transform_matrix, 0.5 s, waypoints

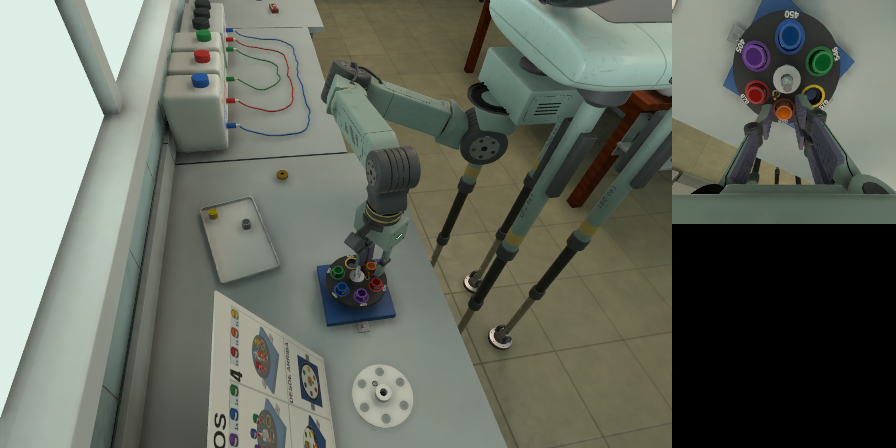R 568 289 891, 0 0 -100, 57 -82 0, 28. Base. Camera 764 739 1541, -16 -65 -75, -98 18 6
matrix: 0.822 0.570 0.003 0.568 0.570 -0.822 0.001 0.289 0.003 0.001 -1.000 0.891; gripper: 0.028
base: 0.000 0.000 0.000

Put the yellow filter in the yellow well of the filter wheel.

matrix: 0.822 0.570 0.002 0.611 0.570 -0.822 0.001 0.259 0.002 0.000 -1.000 0.946
